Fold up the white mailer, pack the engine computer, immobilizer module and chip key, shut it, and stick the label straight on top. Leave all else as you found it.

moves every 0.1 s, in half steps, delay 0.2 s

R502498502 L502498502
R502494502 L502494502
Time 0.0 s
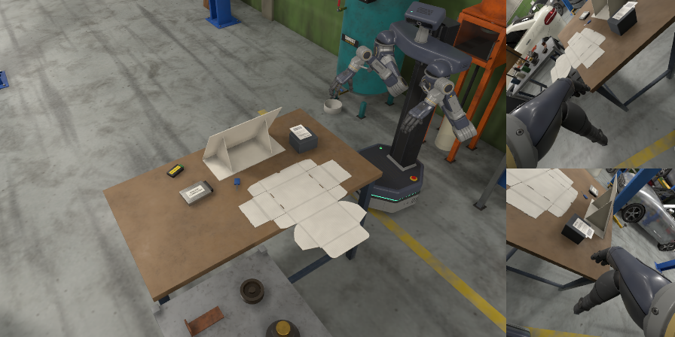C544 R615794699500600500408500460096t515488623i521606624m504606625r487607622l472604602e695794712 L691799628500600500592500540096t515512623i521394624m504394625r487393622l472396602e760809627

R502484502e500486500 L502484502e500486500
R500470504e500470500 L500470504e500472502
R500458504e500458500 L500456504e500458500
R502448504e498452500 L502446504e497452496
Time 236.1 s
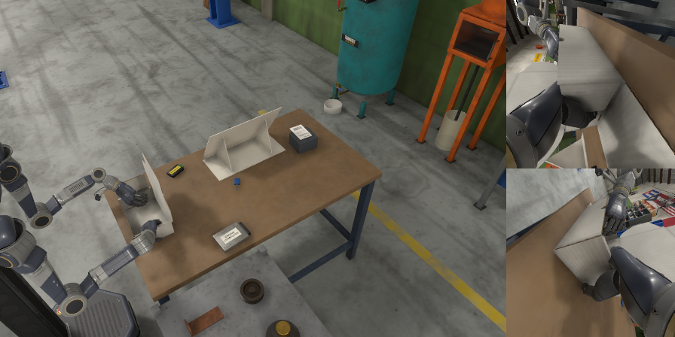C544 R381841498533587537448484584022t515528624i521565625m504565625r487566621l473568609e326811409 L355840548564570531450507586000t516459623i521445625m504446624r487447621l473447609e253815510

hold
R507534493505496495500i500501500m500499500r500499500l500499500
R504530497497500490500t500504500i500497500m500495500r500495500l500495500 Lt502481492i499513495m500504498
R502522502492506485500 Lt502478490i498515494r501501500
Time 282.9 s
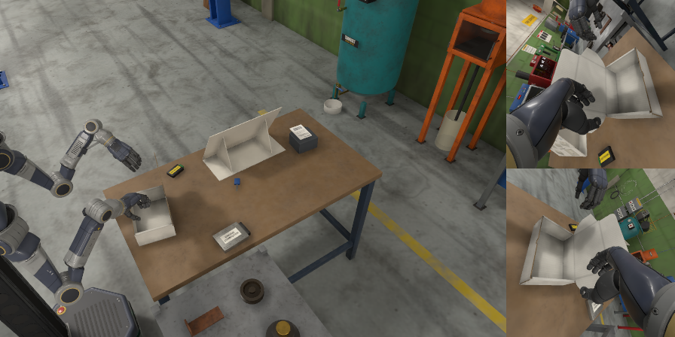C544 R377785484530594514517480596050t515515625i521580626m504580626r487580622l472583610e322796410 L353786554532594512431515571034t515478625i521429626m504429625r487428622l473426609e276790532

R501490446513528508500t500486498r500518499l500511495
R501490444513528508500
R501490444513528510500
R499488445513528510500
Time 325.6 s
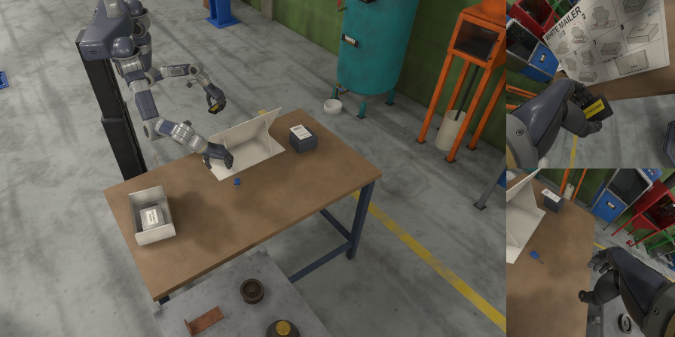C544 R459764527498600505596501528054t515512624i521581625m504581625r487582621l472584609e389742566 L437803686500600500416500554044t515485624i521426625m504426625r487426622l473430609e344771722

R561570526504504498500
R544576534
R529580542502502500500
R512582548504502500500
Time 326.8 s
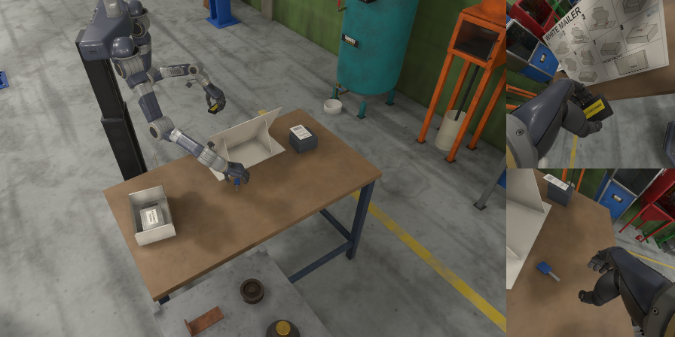C544 R467814556497599514597500523054t515512624i521581625m504581625r487582621l472584609e385760588 L437803686500600500416500554044t515485624i521426625m504426625r487426622l473430609e344771722

R490512513
hold
hold
R498526536502496500500
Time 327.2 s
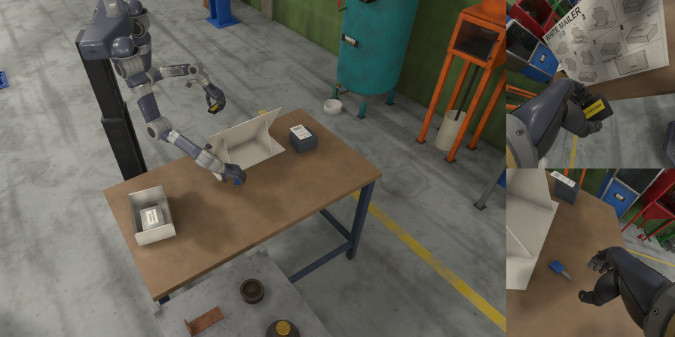C544 R464819560497599515598500522054t515512624i521581625m504581625r487582621l472584609e382763592 L437803686500600500416500554044t515485624i521426625m504426625r487426622l473430609e344771722

R497552570500492500500
R498564582500492502500
R503562575500494500500
R504556563
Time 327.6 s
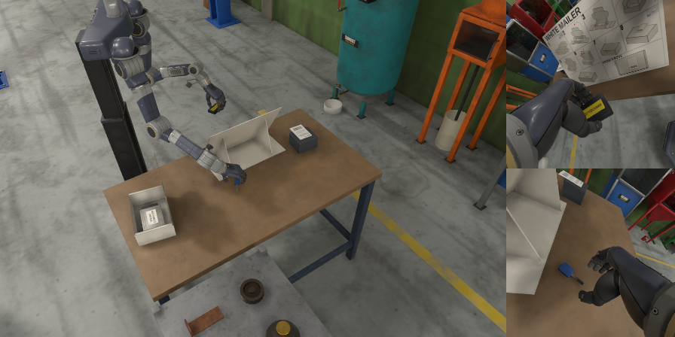C544 R465828571496599515596500526054t515512624i521581625m504581625r487582621l472584609e380765596 L437803686500600500416500554044t515485624i521426625m504426625r487426622l473430609e344771722

R504546547
R501538528
R498532516
R499518506
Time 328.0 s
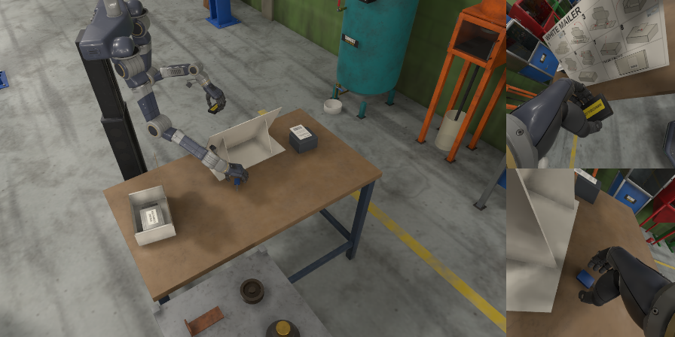C544 R466840582495599515596500528054t515512624i521581625m504581625r487582621l472584609e380766600 L437803686500600500416500554044t515485624i521426625m504426625r487426622l473430609e344771722

hold
R496502502
Rt500504500i500496500m500497501r500496500l500497500
Rt500512500i500488500m500489501r500488500l500489500
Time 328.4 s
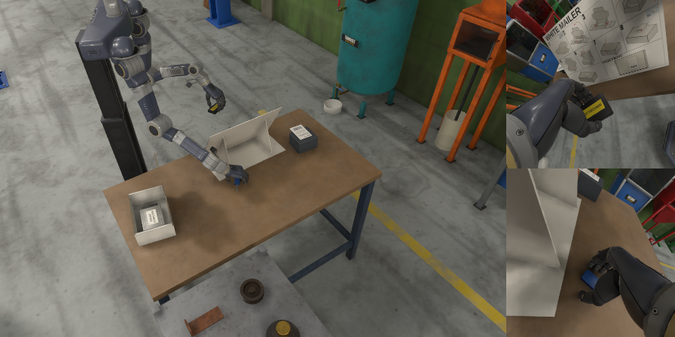C544 R466842583496599515596499528053t515512624i521581625m504580625r487582621l472584609e381765600 L436803686500600500416500554044t515485624i521426625m504426625r487426622l473430609e344771722

Rt500512500i500488500m500489501r500488500l500489500
Rt500511500i500487500m500488500r500488500l500489500
Rt500509500i500494500m500495500r500495500
Rt500498500i500499500m500495500r500495500l500495500
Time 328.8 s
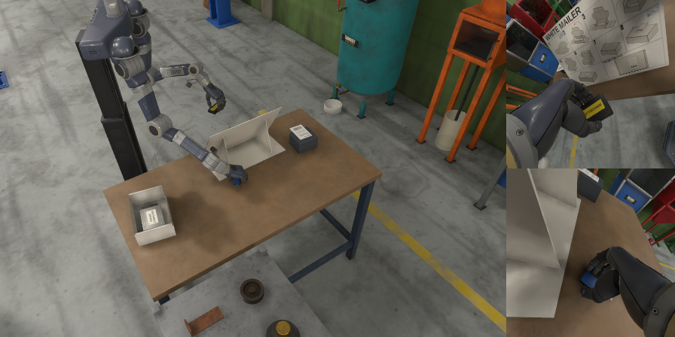C544 R466841583497599515596499528030t515524625i521568626m504570625r487569622l472572610e381765600 L437803686500600500416500554044t515485624i521426625m504426625r487426622l473430609e344771722

Rt500501499i500496499m499500500r500494500l500494500
Rt501509497i500491498m500499499
Rt502519495i500488497m500498499
Rt502524493i499487496m500496499r500497499
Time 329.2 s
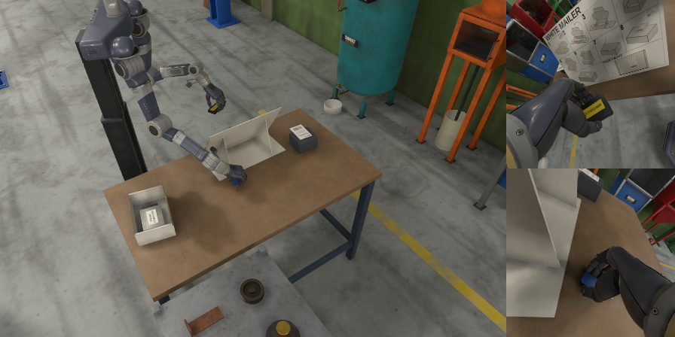C544 R466842583496599515596499528028t515524624i521567626m504567625r487562622l472564610e381765600 L437803686500600500416500554044t515485624i521426625m504426625r487426622l473430609e344771722

hold
Rt502521494r501496499
hold
Rt501521494
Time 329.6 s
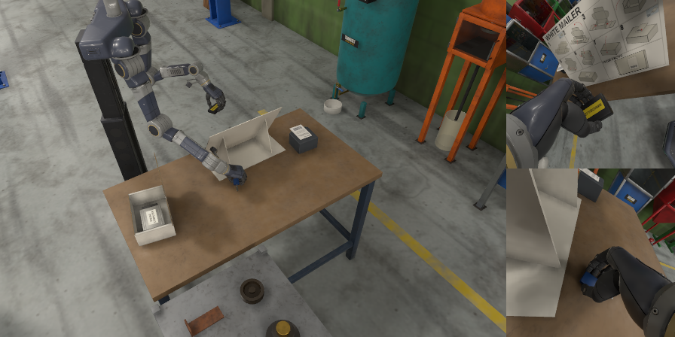C544 R466842583496599515596499528025t515526624i521567626m504565624r487562622l472563610e381765600 L437803686500600500416500554044t515485624i521426625m504426625r487426622l473430609e344771722

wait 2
R496494500
R496486500
R497474492
R494464481e491500489
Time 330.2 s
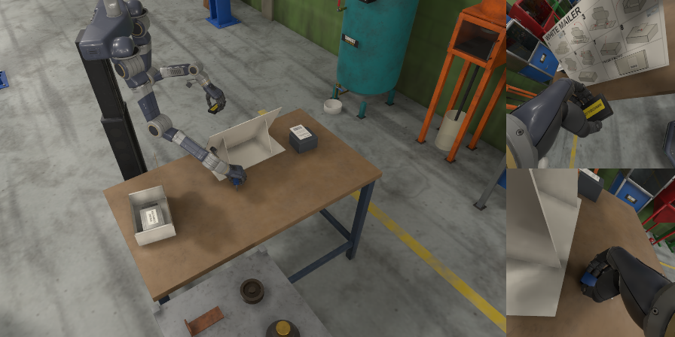C544 R466841583496599515596500528025t515526624i521567626m504565624r488562622l472563610e380766600 L437803686500600500416500554044t515485624i521426625m504426625r487426622l473430609e344771722

R494460467
R493460459
R493460457
R491462455
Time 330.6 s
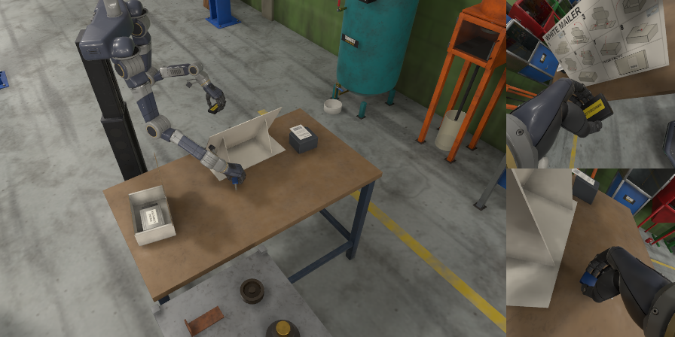C544 R465833576496599515596500528025t515526624i521567626m504565624r488562622l472563610e379765597 L437803686500600500416500554044t515485624i521426625m504426625r487426622l473430609e344771722

R492454451
R490446446
R491442444
R492442453
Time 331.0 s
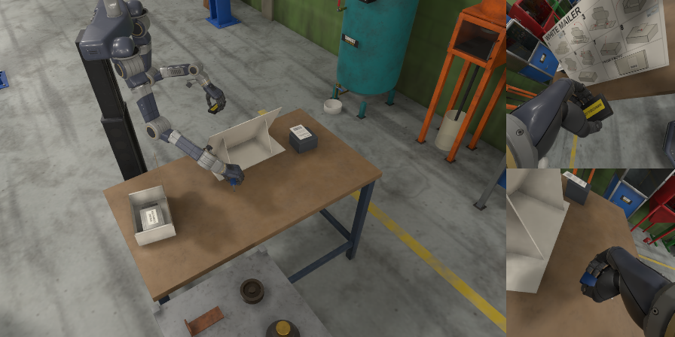C544 R463823565496599515596500528025t515526624i521567626m504565624r488562622l472563610e381763593 L437803686500600500416500554044t515485624i521426625m504426625r487426622l473430609e344771722

R494430485496502500500
R497416522494504499500
R499410540494504499500
R499410542494504499500
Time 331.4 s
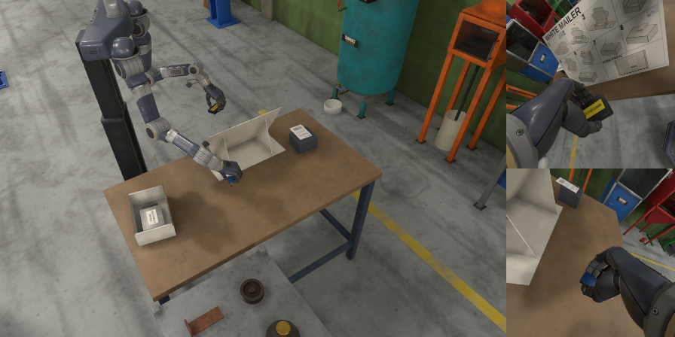C544 R463808561497599513597500526025t515526624i521567626m504565624r488562622l472563610e380763592 L437803686500600500416500554044t515485624i521426625m504426625r487426622l473430609e344771722

R499412542494504499500
R499414542496504500500
R499416544496502500500
R496416548496502500500 L498494502
